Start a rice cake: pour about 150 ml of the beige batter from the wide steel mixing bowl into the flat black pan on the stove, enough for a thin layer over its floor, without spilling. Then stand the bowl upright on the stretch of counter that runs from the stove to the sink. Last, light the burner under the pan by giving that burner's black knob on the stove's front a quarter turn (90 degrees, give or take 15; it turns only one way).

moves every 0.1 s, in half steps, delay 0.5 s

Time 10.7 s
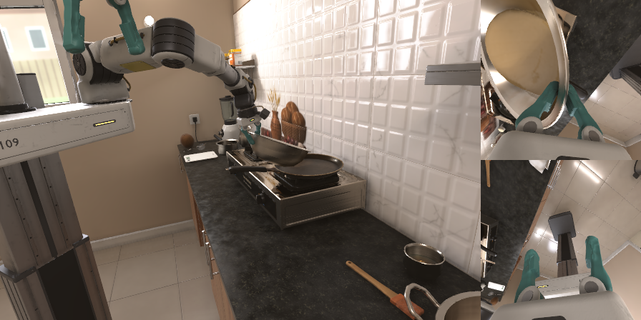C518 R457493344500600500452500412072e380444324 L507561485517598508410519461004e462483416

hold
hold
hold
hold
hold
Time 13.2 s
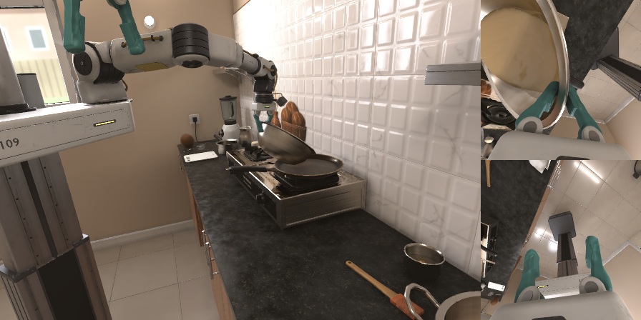C518 R457493344500600500452500412072e380444324 L516553488493600495409491460004e469484432

hold
hold
hold
hold
hold
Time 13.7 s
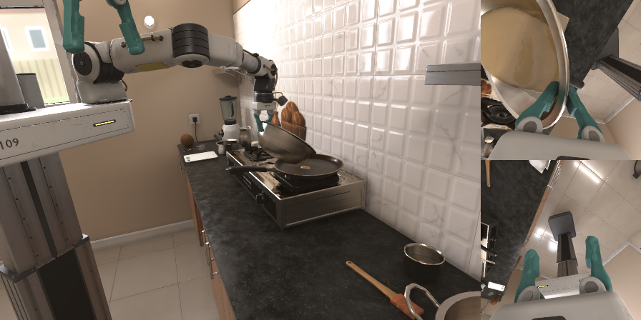C518 R457493344500600500452500412072e380444324 L516553489492600495409491460004e469483432

hold
hold
hold
hold
hold
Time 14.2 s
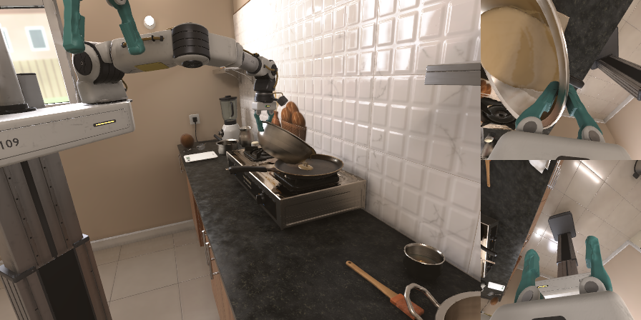C518 R457493344500600500452500412072e380444324 L516553489492600495409491460004e469484432

hold
hold
hold
L504490501500500498500
L510486503498500502500
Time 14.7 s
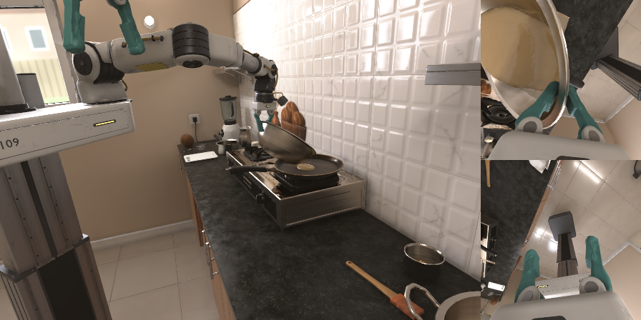C518 R457493344500600500452500412072e380444324 L516553489492600495409491460004e469484432

L511484505498500504500
L509484507500500502500
L505488505500500498500
hold
hold
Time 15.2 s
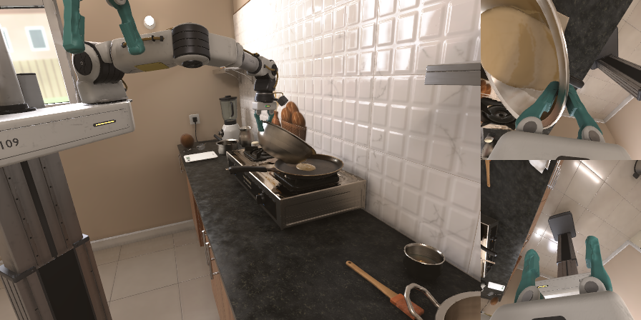C518 R457493344500600500452500412072e380444324 L516552489491599495409490460004e469484433

hold
hold
hold
hold
hold
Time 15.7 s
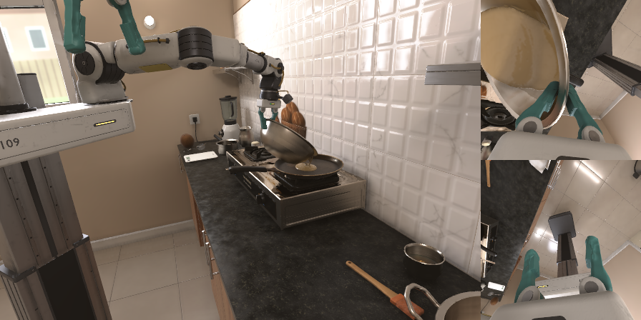C518 R457493344500600500452500412072e380444324 L519551490487599492409485461004e470485439

hold
hold
hold
hold
hold
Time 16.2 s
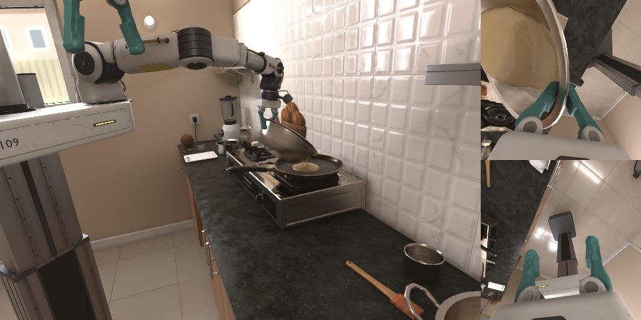C518 R457493344500600500452500413072e380444324 L519551490487599492409485461004e470485439

hold
hold
hold
hold
hold
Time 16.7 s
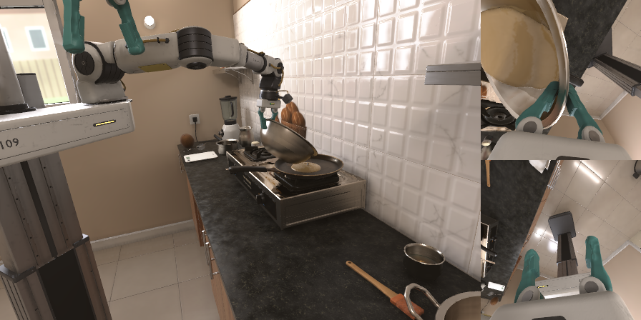C518 R457493344500600500452500412072e380444324 L519551490487599492409485461004e470485439

hold
hold
hold
hold
hold
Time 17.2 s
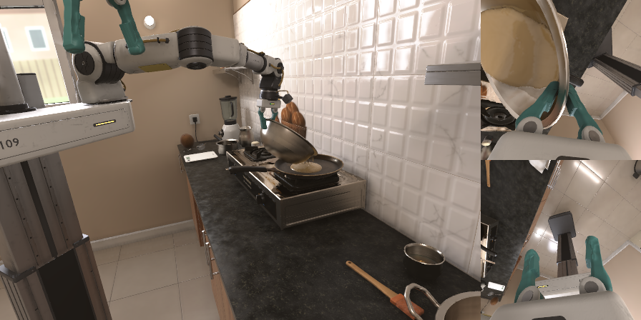C518 R457493344500600500452500412072e380444324 L519551490487599492409485461004e470485439

hold
hold
hold
hold
hold
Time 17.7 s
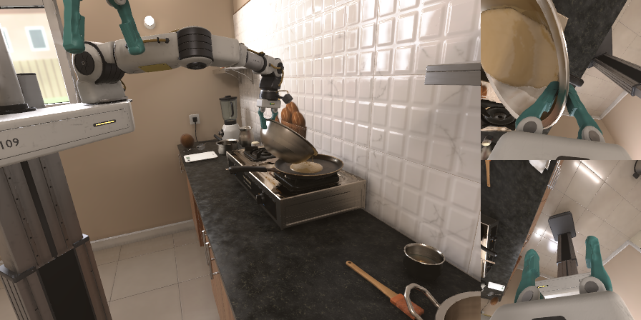C518 R457493344500600500452500412072e380444324 L519551490487599492409485461004e470484439

hold
hold
hold
hold
hold
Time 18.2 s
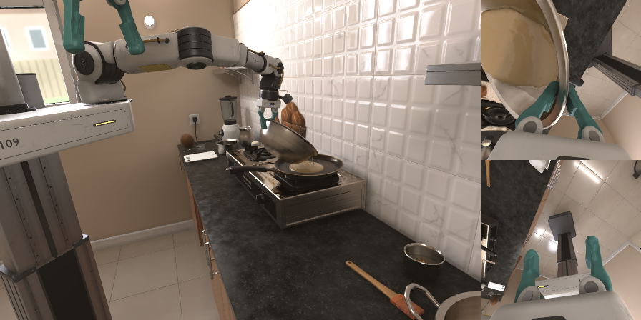C518 R457493344500600500452500412072e380444324 L519551490487599492409485461004e470484439

hold
hold
hold
hold
hold
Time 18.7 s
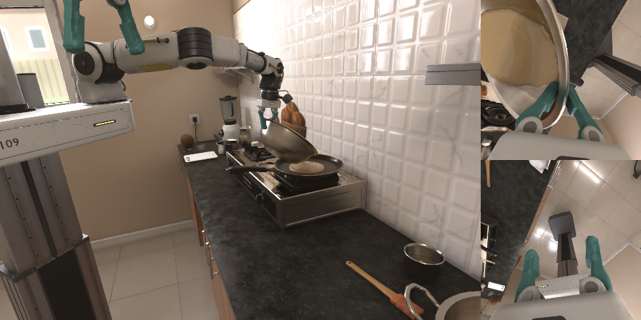C518 R457493344500600500452500412072e380444324 L519551490487599492409485461004e470484439

hold
hold
hold
hold
hold
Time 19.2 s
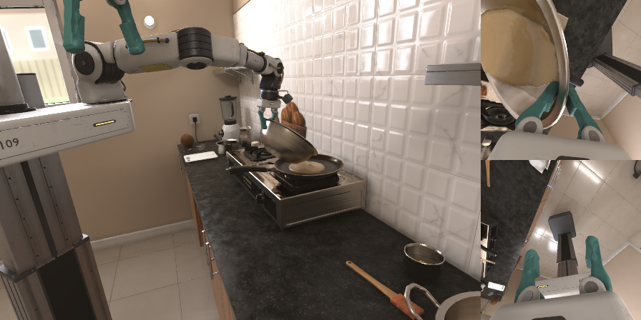C518 R457493344500600500452500412072e380444324 L519551490487599492409485461004e470484439

hold
hold
hold
hold
hold
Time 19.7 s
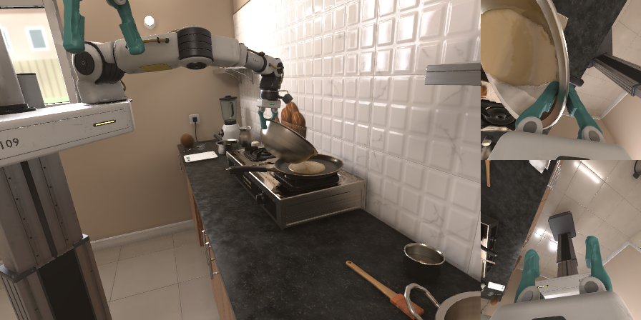C518 R457493344500600500452500412072e380444324 L519551490487599492409485461004e470484439

hold
hold
hold
hold
hold
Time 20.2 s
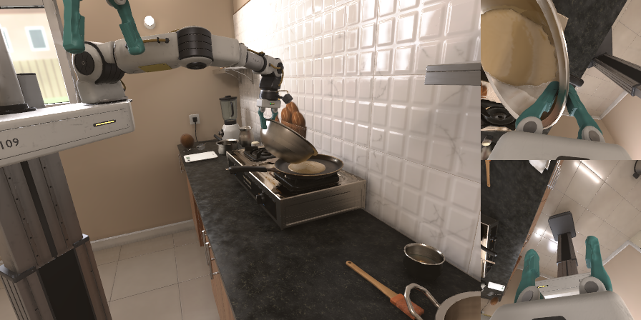C518 R457493344500600500452500412072e380444324 L519551490487599492409485461004e470484439

hold
hold
hold
hold
hold
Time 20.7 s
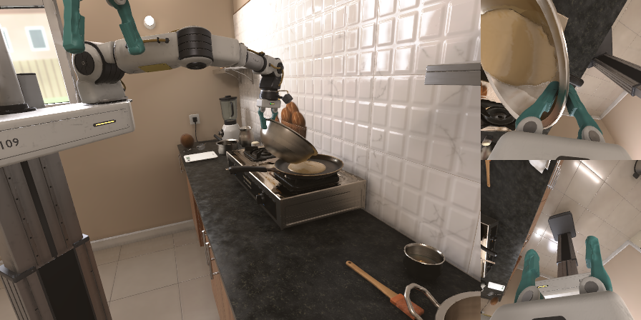C518 R457493344500600500452500412072e380444324 L519551490487599492409485461004e470484439

hold
hold
hold
L494496497503500494500
L489500495505500491500
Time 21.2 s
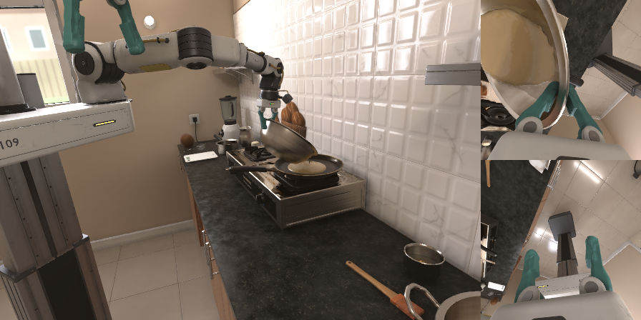C518 R457493344500600500452500412072e380444324 L519551490487599492409485461004e470484439

L481506492508500483500
L475514487511500477500
L466520484513500473500
L460526483514500470500
L462526485514500471500
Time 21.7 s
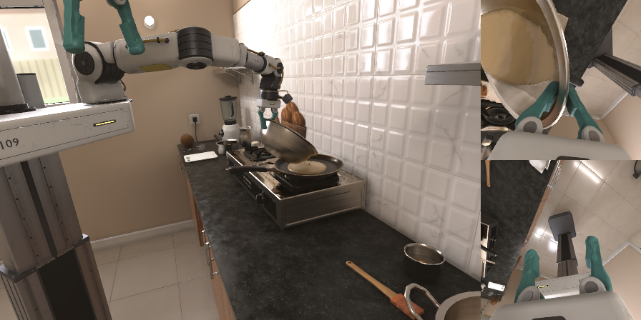C518 R457493344500600500452500412072e380444324 L518551490488599493409486461004e470484437

L467520488513500477500
L477510493510500483500
L484502496508500487500
L492498497
hold
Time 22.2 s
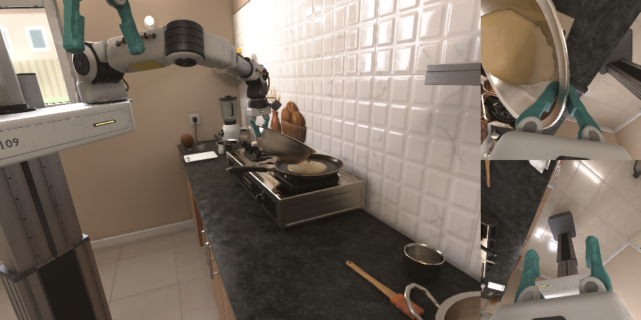C518 R457493344500600500452500412072e380444324 L511558486509600502409509461004e464482421

hold
hold
hold
hold
hold
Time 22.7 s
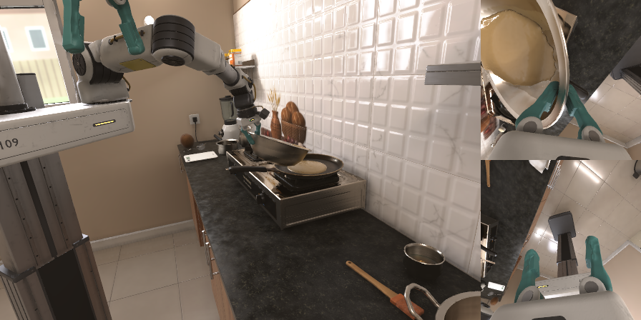C518 R457493344500600500452500412072e380444324 L507562485518598508410520461004e462482416

hold
hold
hold
hold
hold
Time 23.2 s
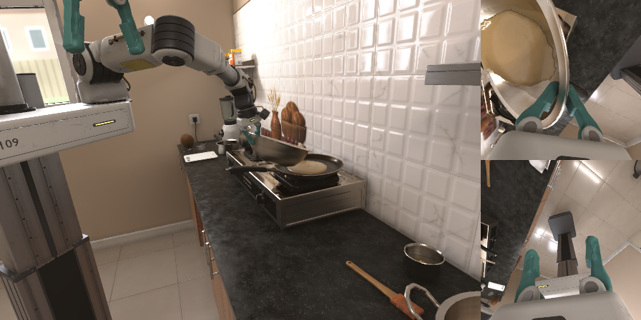C518 R457493344500600500452500412072e380444324 L507562485518598508410519462004e462482416

L496496499503500492500
L496500498503500488500
L494504497506500487500
L494506497506500485500
L494508497506500483500
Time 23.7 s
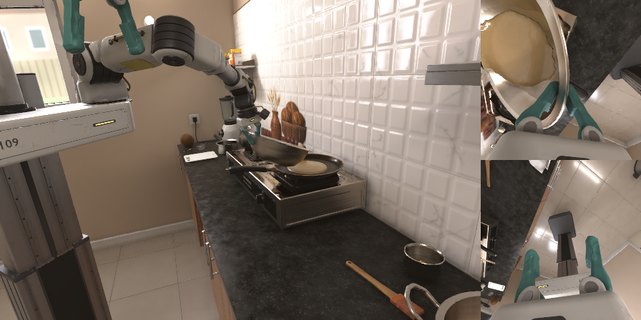C518 R457493344500600500452500412072e380444324 L507562485518598508410519462004e462482416

L492508497508500483500
L492506497508500485500
L487504494508500483500
L469500488508500481500
Re500502500 L449492475509500479500e466504453
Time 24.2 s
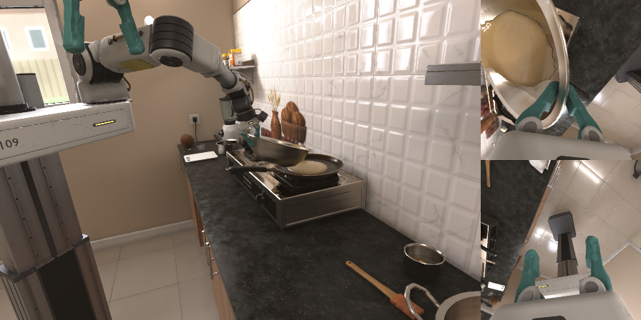C518 R457493344500600500452500412072e380444324 L507564485524597510411526462004e461483415

L432486461509498479500e448500437
L428482445511498479500e429498426
L443486422510496483500e415484425
L468492401508496487500e406472432
L488496388503496490500e406462446
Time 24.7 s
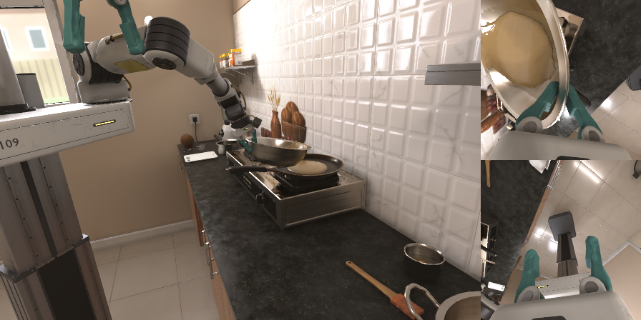C518 R457493344500600500452500413072e380444324 L503567483537592515416540464004e457484408

L496500385501496492500e416460463
L501500383501496492500e424458476
L501500383503494492500e437456488
L498500385503494492500e452456498
L500502385501496492500e469460504
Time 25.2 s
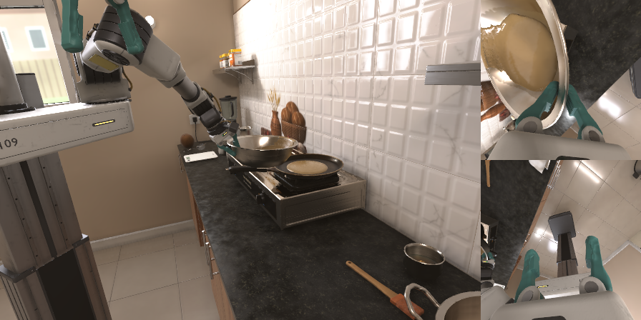C518 R457493343500600500452500413072e380444324 L490565464546586523422552464004e436477391

L500510387501496492500e485474506
L502518389503494492500e501488506
L499534395503494494500e512512500
L508546390503492488500e517538490
L509564398502494488500e516564482
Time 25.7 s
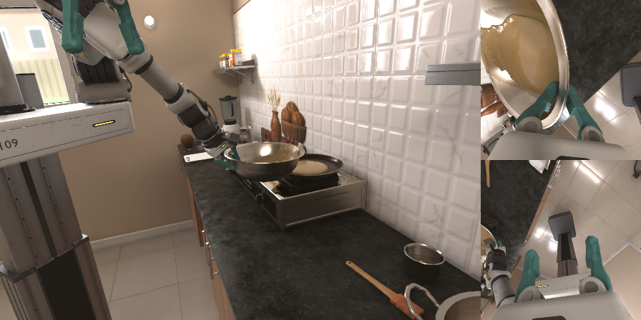C518 R457493343500600500452500412072e380444324 L490567434547584527426554460004e424463390

L501580428503492494500e517584480
L501592446503492494500e514600482
L501598462503492494500e510606487
Re506502501 L501604478501494494500e511614495
L501600490503494494500e509606507
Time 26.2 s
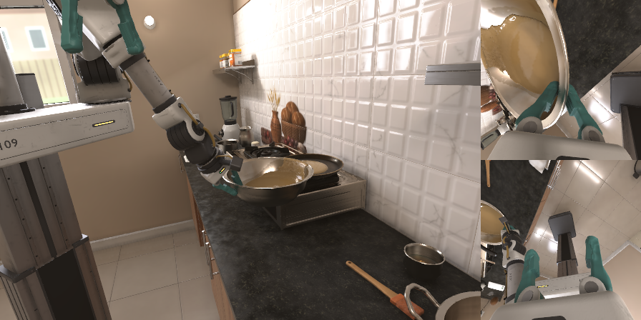C518 R457493343500600500452500412072e380444324 L491576406548582531430557456004e429467390

L500588498503496494500e508598513
L502568502503498494500e508578517
L501546504503498494500e502558514
L499524506e497538508
L498508504e494520503
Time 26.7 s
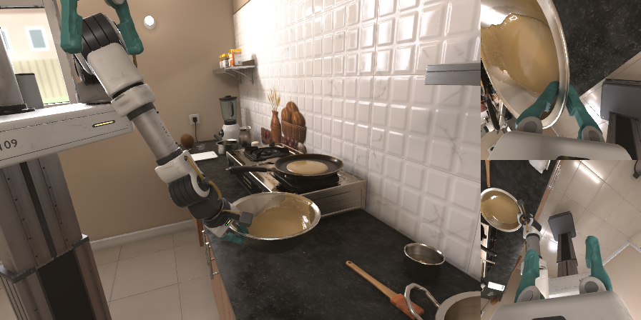C518 R457493343500600500452500413072e380444324 L492602394546582534434557451004e434492389

Le492512499
Le494506499
Le496504499
Le496504499
Le492506497
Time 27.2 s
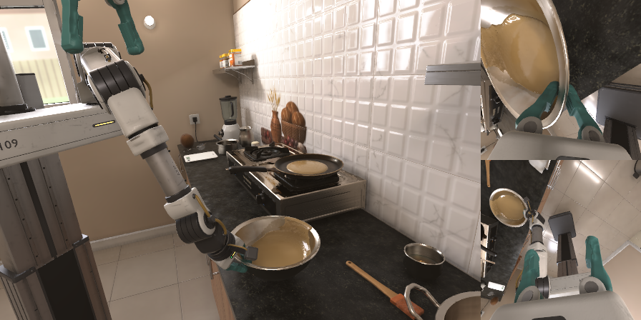C518 R457493343500600500452500413072e380444324 L493616393545582536436558449004e436504392

Le492506497
Le496504499
Le496504499
Le496504499
Le494506497
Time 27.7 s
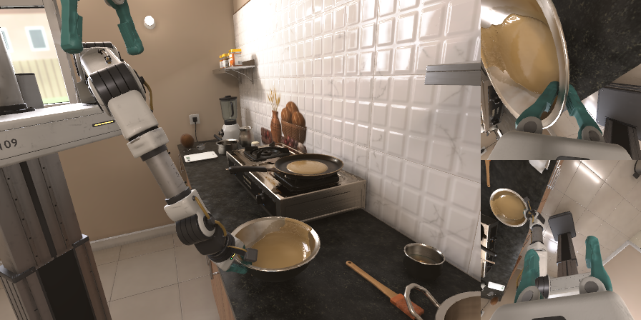C518 R457493343500600500452500412072e380444324 L493617393546582536436558449004e436505393

Le492506497
Le492506497
Le496504499
Le496504499
L500494502504500497500e496502501
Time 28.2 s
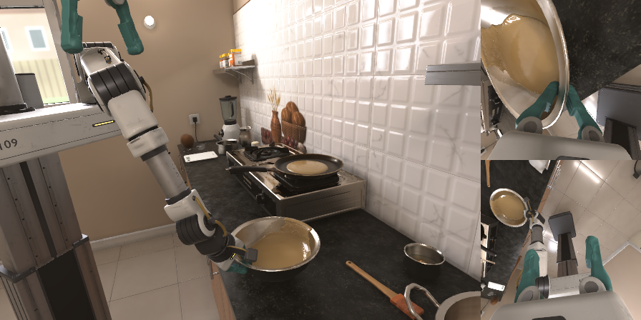C518 R457493343500600500452500412072e380444324 L493617393546582536436558449004e436505393

Le494506499
Le494504499
Le490506497
hold
hold
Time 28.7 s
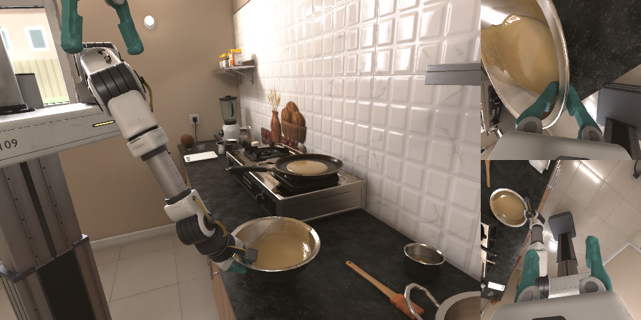C518 R457493343500600500452500412072e380444324 L493617393546581536436558449004e436505393

hold
hold
L498494504
L499492506
hold
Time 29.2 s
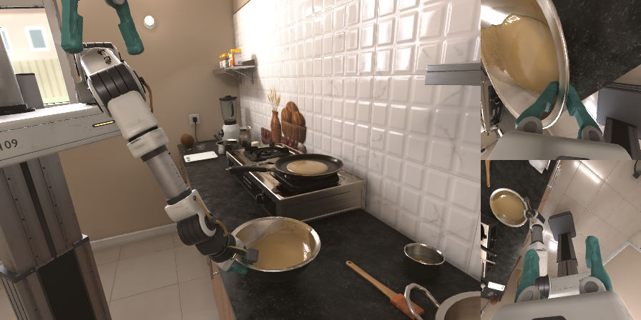C518 R457493343500600500452500412072e380444324 L493617393545582536436558449004e436505393

hold
hold
L498496502
R496508503e502510500 L498504502e496510498
R496522503e502526500 L498518502e496524498
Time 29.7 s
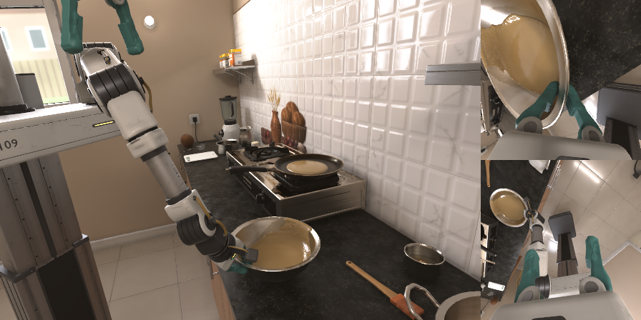C518 R457493343500600500452500412072e380444324 L493617394545582536436558450004e436505392

R498536502e504542499 L498532502e496538498
R498540502e504546499 L498536502e494542497
R498534502e504538501 L498530502e492538497
R498518502e502522500 L498514502e494524497
Le494512499
